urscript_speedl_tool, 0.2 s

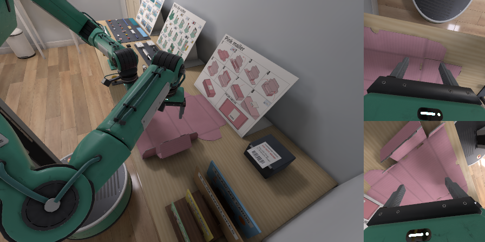R -36 445 439, -5 99 10, -100 -5 -4, 101. L -189 521 583, 2 100 -2, -45 3 89, 76. Base. Camera 569, 4 74 68, 100 -5 0

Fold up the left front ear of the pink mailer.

speedl(in_tool([-0.030, 0.022, 0.123, 0.09, 0.36, -1.42]), a=5) # right
rq_move(22) # right
speedl(in_tool([0.075, 0.083, 0.015, 0.03, 0.00, 0.00]), a=5) # left
rq_move(79) # left
set_base([0.000, 0.000, 0.00])
